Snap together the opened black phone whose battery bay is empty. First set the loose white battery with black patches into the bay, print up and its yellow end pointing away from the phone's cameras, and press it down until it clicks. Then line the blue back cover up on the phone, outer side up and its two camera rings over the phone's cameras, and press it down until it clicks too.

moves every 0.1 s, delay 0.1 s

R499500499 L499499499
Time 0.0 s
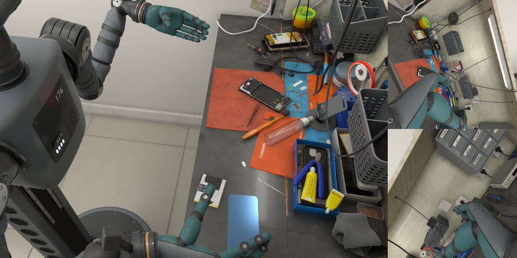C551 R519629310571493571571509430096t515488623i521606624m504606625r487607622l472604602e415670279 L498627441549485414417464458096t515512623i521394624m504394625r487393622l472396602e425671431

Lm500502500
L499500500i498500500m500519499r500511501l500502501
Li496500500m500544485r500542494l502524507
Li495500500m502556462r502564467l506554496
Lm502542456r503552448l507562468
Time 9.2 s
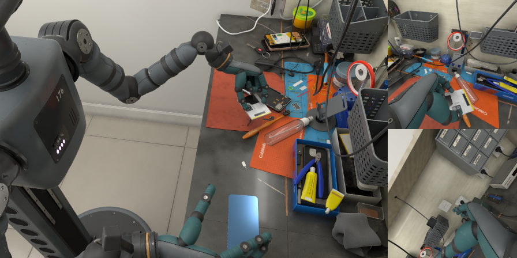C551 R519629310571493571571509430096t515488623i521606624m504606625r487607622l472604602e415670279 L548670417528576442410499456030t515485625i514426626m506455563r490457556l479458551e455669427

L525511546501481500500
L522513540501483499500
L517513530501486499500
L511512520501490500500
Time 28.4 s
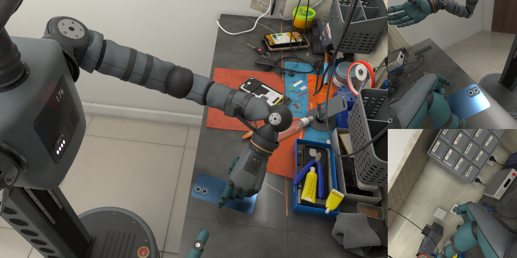C551 R515629291571493571571509430096t515488623i521606624m504606625r487607622l472604602e403657264 L522684354470595511533500594058t515503624i515403625m506457574r490460566l479461560e493641404

hold
hold
L499498502500493501500
L499497502500485502500
L499497503500478502500
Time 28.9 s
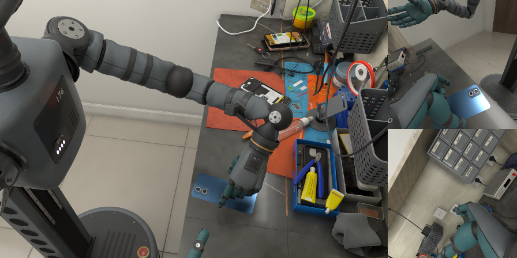C551 R515629290571493571571509430096t515488623i521606624m504606625r487607622l472604602e403657264 L522684354468594510529500596058t515503624i515403625m506457574r490460566l479461560e492642406

L499497503500473503500
L499498503500471504500
L499498503499471503500e484512527
L498498503499471503500
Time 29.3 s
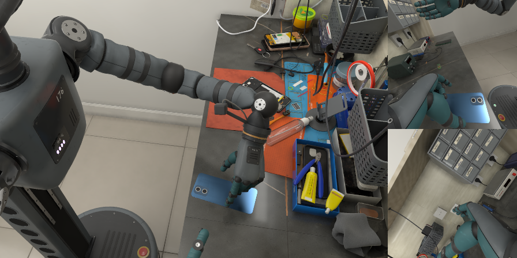C551 R515628291570493571571509430096t515488623i521606624m504606625r487607622l472604602e403657264 L522683355463593497491500600058t515503624i515403625m506457574r490460566l479461560e487648416

L498499503499470504500
L498499503498470504500
L498499503497471503500
L498499503497471502500
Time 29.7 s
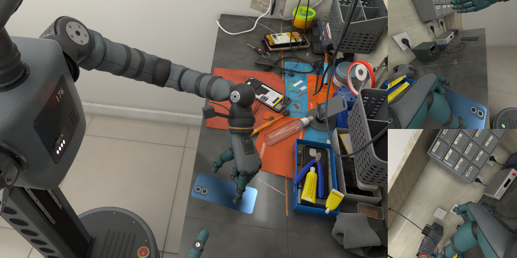C551 R515628291570493571571509430096t515488623i521606624m504606625r487607622l472604602e403657264 L522682355464591478448500585058t515503624i515403625m506457574r490460566l479461560e478653427

L498499503498471503500
L497500502497471503500
L497500502497470502500
L496500502497470502500
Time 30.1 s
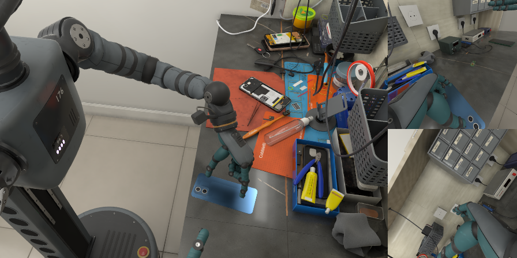C551 R515628291570493571571509430096t515488623i521606624m504606625r487607622l472604602e403657264 L522682356475588461416500554058t515503624i515403625m506457574r490460566l479461560e468657434

L497500502497471501500
L497500501497471501500
L497500501496470501500
L497500501496470500500
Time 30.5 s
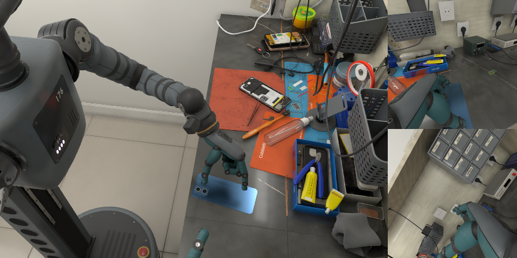C551 R515628291571493571571509430096t515488623i521606624m504606625r487607622l472604602e404657264 L521682356494586449401500512058t515503624i515403625m506457574r490460566l479461560e459664433

L497500501497471499500
L496500501497471499500
L496501500497470499500
L496501500497470499500
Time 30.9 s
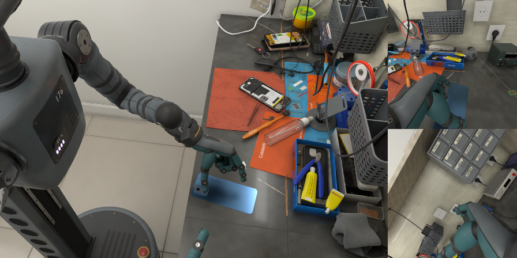C551 R515629291571493571571509430096t515488623i521606624m504606625r487607622l472604602e404657264 L521681356519582447406500467058t515503624i515403625m506457574r490460566l479461560e450673421

L497501499498471499500e498506470
L497501499498471498500e511500478
L498500500498471497500
L498500500498473498500e503501466
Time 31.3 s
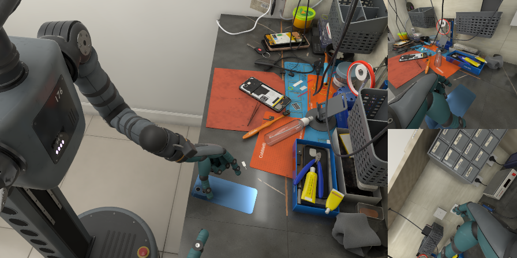C551 R515629290571493571571509430096t515488623i521606624m504606625r487607622l472604602e404657264 L520682356543580457430500429058t515503624i515403625m506457574r490460566l479461560e448676408

L497500499499475498500
L498499499499480498500
L498499499499485498500e506496484
L499500501500492499500
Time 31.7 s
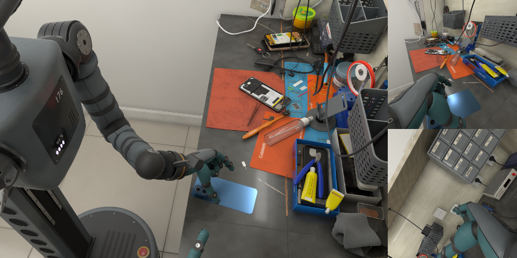C551 R515629290571493571571509430096t515488623i521606624m504606625r487607622l472604602e404658264 L520681356559577475461500408058t515503624i515403625m506457574r490460566l479461560e448676394

hold
hold
hold
L500512501
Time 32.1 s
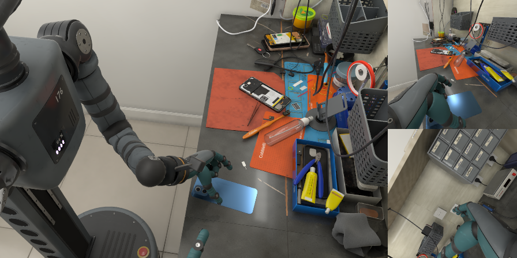C551 R515629291571493571571509430096t515488623i521606624m504606625r487607622l472604602e404657264 L520681356561576479467500405058t515503624i515403625m506457574r490460566l479461560e450675392

L500524501500501500500
L500521501
L499513501
L499508501
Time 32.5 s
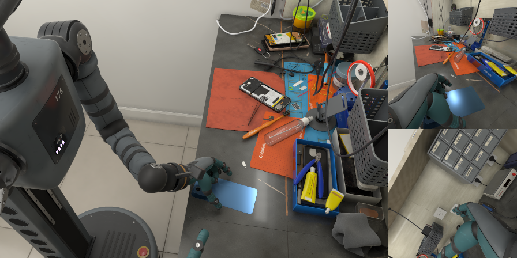C551 R515629291571493571571509430096t515488623i521606624m504606625r487607622l472604602e404657264 L521689356561577478467500406058t515503624i515403625m506457574r490460566l479461560e448676394

L499505501
L499504501
L499503501
hold
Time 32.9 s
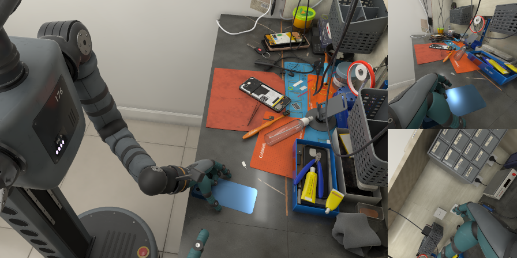C551 R515629290571493571571509430096t515488623i521606624m504606625r487607622l472604602e404657264 L521692356561576478466500406058t516503624i515403625m506457574r490460566l479461560e446676395

Lt499499500
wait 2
L500501501t499495500i500505500
L500500501
Lt499495500
Lt499495500i500505500
L499501501t499495500i500505500
Lt499495500i500505500
Lt499495500i500505500
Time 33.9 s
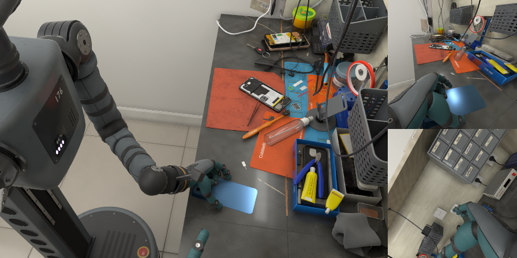C551 R515629290571493571571509430096t515488623i521606624m504606625r487607622l472604602e404657264 L521691356561576478466500406049t516497624i515410625m506457574r490460566l479461560e447676395

Lt499495500i500506500
Lt499495500
Lt498495500i499506500
Lt498495500i499505500
Li499505500
Lt499496500i500505500
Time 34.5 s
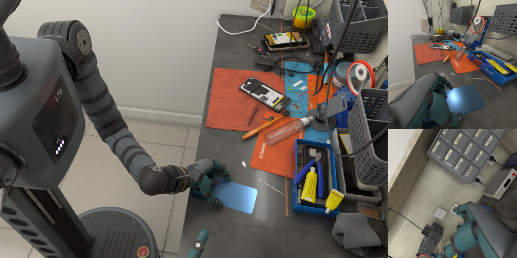C551 R515629290571493571571509430096t515488623i521606624m504606625r487607622l472604602e404657264 L521691356561576478466500406039t516491624i515417625m506457574r490460566l479461560e447676395

Lt499496500i500505500
Lt499496500i500505500
Lt499497500i500504500
Lt499489499i500512499m500500498r500499498l500500498
Lt500481498i501519497m500500497r500500497l501500497
L499501500t500479497i501521496m500500497
L499499500m500500497r500500497l501499497
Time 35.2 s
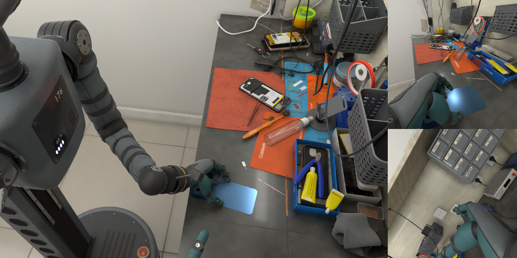C551 R515629290571493571571509430096t515488623i521606624m504606625r487607622l472604602e404657264 L521691356561576478466500406037t516489624i515419625m506457572r490460564l479461558e447676395

L499495501m500500497r500500497
L499492501i502521497m500500497l500500498e506499500
L500491501m500500497r500500497l500500498
L500490501
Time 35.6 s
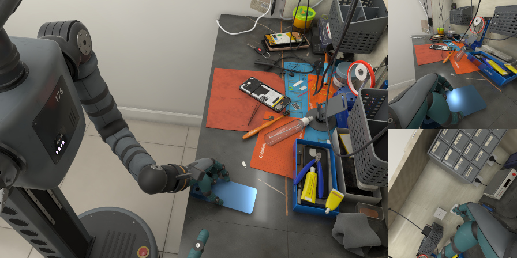C551 R515629290571493571571509430096t515488623i521606624m504606625r487607622l472604602e404657264 L521690356561577478466500406037t516490625i515419625m506457569r490460561l479460555e448676395

L499489501m500500497r500499497l500499498
L499490501
L499492501m500500497l500499498
Lm500499498r499499499
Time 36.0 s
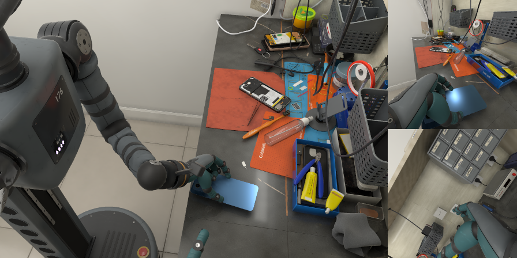C551 R515628290571493571571509430096t515488623i521606624m504606625r487607622l472604602e404657264 L521685356561577478466500406036t516489625i515419626m506457565r491459558l479460553e449676394

L500498501
hold
Lm500499499r500499499l500499499
L500498502
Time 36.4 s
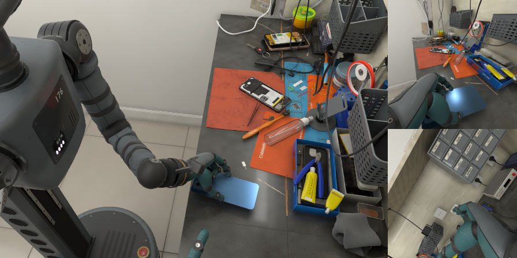C551 R515629291571493571571509430096t515488623i521606624m504606625r487607622l472604602e404658264 L521684356561577478466500406037t516489625i515419626m506456563r490458557l478459551e449675393

L503491510500502500500
L508482521500503500500
L514478535500504500500
L518478545500506500500e512497534
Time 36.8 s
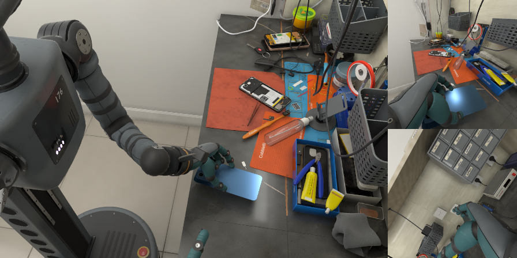C551 R515629290571493571571509430096t515488623i521606624m504606625r487607622l472604602e404658264 L524679362560577476463500407037t516489625i515419626m506455563r490458556l478458551e451675396

L521481551500507500500e511495541
L522485553500507500500e506493542
L522489553500507500500e501491541
L522491553500507500500e499489541
